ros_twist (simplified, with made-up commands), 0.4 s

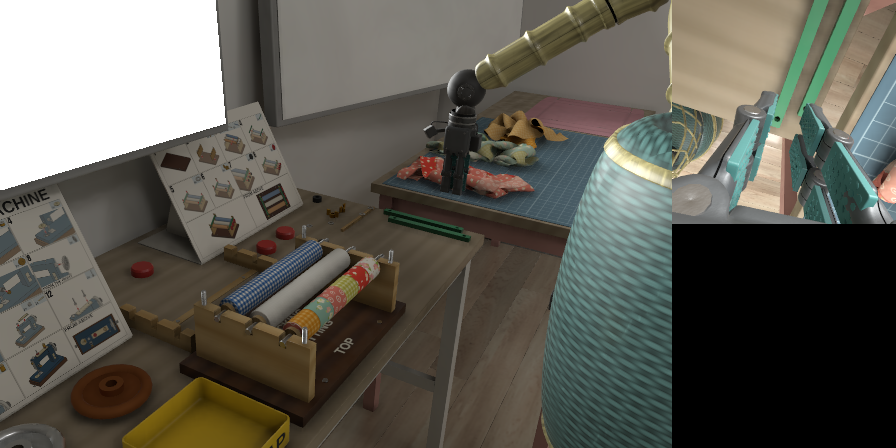R 589 -465 880, 0 1 -100, 16 -99 -1, 24. Base. Camera 19 851 1394, 52 -75 -41, -81 -58 4

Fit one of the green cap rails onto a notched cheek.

twist: {linear: {x: 0.003, y: -0.043, z: -0.030}, angular: {x: 0.00, y: -0.02, z: -0.10}}
gripper: {position: 0.024}
cmd_vel: {linear: {x: 0.000, y: 0.000}, angular: {z: 0.000}}
